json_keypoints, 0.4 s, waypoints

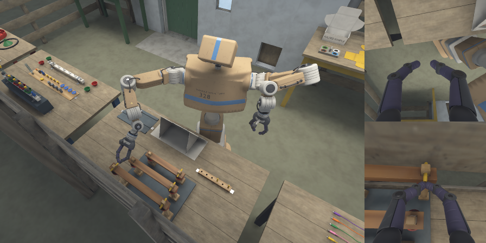R 565 -516 1116, 74 -35 -57, -42 -91 1, 0, tips 0 -6 146, 0 6 147. L 308 261 1204, 2 4 -100, -53 -85 -5, 20, tips 0 19 146, 0 -18 147. Base. Camera 1056 -22 2200, -60 -13 -79, -16 99 -4
{"right": {"points": [476.7, -473.5, 1184.8, 569.6, -506.6, 1115.8, 561.2, -524.8, 1115.9], "thumb": [0.0, -6.0, 146.0], "index": [0.0, 5.9, 146.6]}, "left": {"points": [305.0, 256.2, 1323.5, 297.1, 244.0, 1202.7, 318.4, 278.4, 1204.6], "thumb": [0.0, 18.7, 145.8], "index": [0.0, -18.3, 146.8]}, "base": [0.0, 0.0, 0.000]}

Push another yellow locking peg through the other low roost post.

{"right": {"points": [460.2, -439.5, 1211.7, 555.7, -462.3, 1139.6, 538.0, -500.3, 1140.3], "thumb": [0.0, -19.7, 145.9], "index": [0.0, 19.0, 146.4]}, "left": {"points": [304.5, 256.0, 1323.7, 296.5, 243.5, 1202.9, 318.0, 278.3, 1204.8], "thumb": [0.0, 19.0, 145.8], "index": [0.0, -18.6, 146.9]}, "base": [0.1, 0.0, 0.000]}
